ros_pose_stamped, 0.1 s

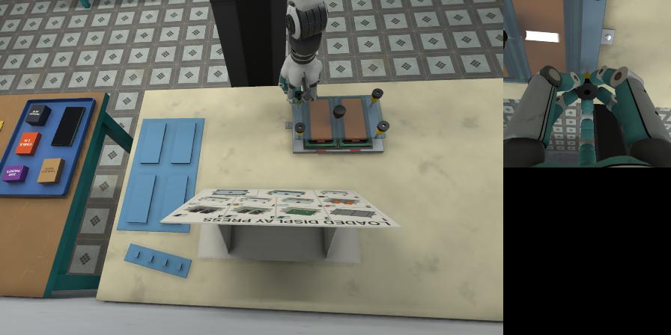R 418 171 83, 0 0 -100, -77 -64 0, 23, tips 0 -19 146, 19 -7 147, 12 15 146, -11 16 145, -19 -5 146. Base. Camera 930 109 739, -39 -10 -92, -3 99 -10
pose: {position: {x: 0.4178, y: 0.1709, z: 0.0830}, orientation: {x: -0.906, y: 0.423, z: 0.003, w: 0.000}}
gripper: {position: 0.0227}
thumb: {thumb_x: 0.0000, thumb_y: -0.0193, thumb_z: 0.1459}
index: {index_x: 0.0191, index_y: -0.0069, index_z: 0.1465}
middle: {middle_x: 0.0118, middle_y: 0.0154, middle_z: 0.1458}
ring: {ring_x: -0.0112, ring_y: 0.0158, ring_z: 0.1454}
little: {little_x: -0.0191, little_y: -0.0053, little_z: 0.1455}
base: {forward: 0.0000, left: 0.0000, turn_left: 0.000}

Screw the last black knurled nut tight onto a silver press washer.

pose: {position: {x: 0.4176, y: 0.1715, z: 0.0832}, orientation: {x: -0.907, y: 0.420, z: 0.003, w: 0.000}}
gripper: {position: 0.0081}
thumb: {thumb_x: 0.0000, thumb_y: -0.0115, thumb_z: 0.1418}
index: {index_x: 0.0061, index_y: -0.0040, index_z: 0.1400}
middle: {middle_x: 0.0043, middle_y: 0.0064, middle_z: 0.1393}
ring: {ring_x: -0.0041, ring_y: 0.0081, ring_z: 0.1404}
little: {little_x: -0.0071, little_y: -0.0054, little_z: 0.1396}
